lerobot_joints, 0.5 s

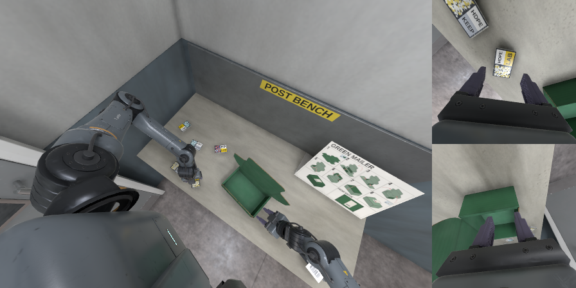R joints 61 48 -109 101 -31 -3 39, 355 -138 128, -3 50 -87, -100 -5 0, 44. L joints 38 57 -98 117 -49 -46 15, 200 247 91, 0 1 -100, 88 -48 0, 76. Torso joints 632. Base. Camera 199 45 942, 26 30 -92, 76 -65 0
{"right_j1.pos": 60.6, "right_j2.pos": 48.4, "right_j3.pos": -108.9, "right_j4.pos": 101.1, "right_j5.pos": -31.5, "right_j6.pos": -3.3, "right_j7.pos": 38.6, "right_grip.pos": 47, "left_j1.pos": 37.7, "left_j2.pos": 57.3, "left_j3.pos": -97.6, "left_j4.pos": 117.4, "left_j5.pos": -48.6, "left_j6.pos": -46.3, "left_j7.pos": 15.2, "left_grip.pos": 80, "t1.pos": 632.3, "forward.pos": 0.0, "left.pos": 0.0, "turn_left.pos": 0.0}

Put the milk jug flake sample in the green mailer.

{"right_j1.pos": 60.6, "right_j2.pos": 48.4, "right_j3.pos": -108.9, "right_j4.pos": 101.1, "right_j5.pos": -31.5, "right_j6.pos": -3.3, "right_j7.pos": 38.6, "right_grip.pos": 47, "left_j1.pos": 34.3, "left_j2.pos": 53.7, "left_j3.pos": -99.3, "left_j4.pos": 108.6, "left_j5.pos": -39.2, "left_j6.pos": -44.9, "left_j7.pos": 7.1, "left_grip.pos": 80, "t1.pos": 632.3, "forward.pos": 0.1, "left.pos": 0.1, "turn_left.pos": 0.0}
